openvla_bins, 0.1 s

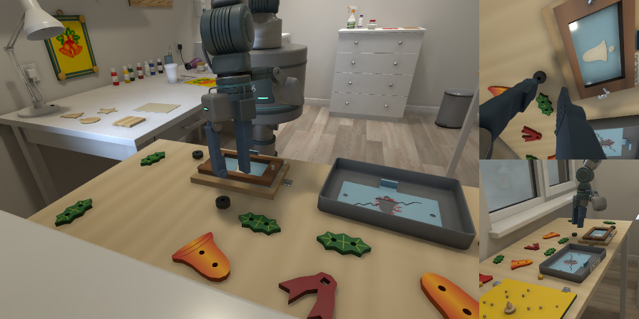R 4 14 541, 10 94 32, 86 -24 45, 38. Base. Camera 340, -3 -88 -47

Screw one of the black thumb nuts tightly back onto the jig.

122 135 127 137 109 123 115 128 128 128
